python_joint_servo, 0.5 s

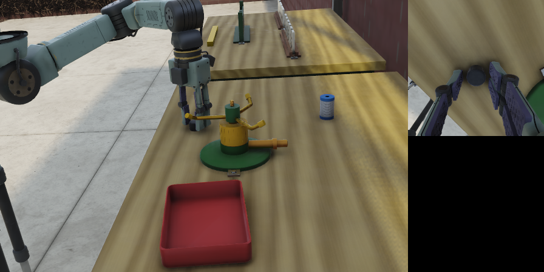R joints -31 103 79 112 74 95 -114, 624 -200 27, 0 0 -100, 52 -85 0, 40. Torso joints 547. Base. Camera 339 -1166 431, 28 87 -41, 94 -34 -8
arm.servo_j([-0.542, 1.795, 1.384, 1.947, 1.293, 1.656, -1.987])
arm.gripper.move(0.040)
torso.move(0.547)
base.move(0.000, 0.000, 0.000)

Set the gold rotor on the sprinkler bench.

arm.servo_j([-0.523, 1.908, 1.244, 1.879, 1.222, 1.767, -1.823])
